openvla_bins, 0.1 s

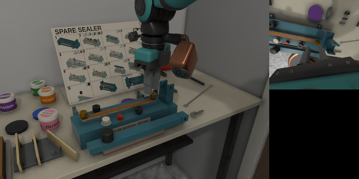R 50 -6 612, 0 90 44, 59 -36 72, 27. Camera 379, 0 -89 -45

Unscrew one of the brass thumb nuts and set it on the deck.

129 128 129 127 129 129 63
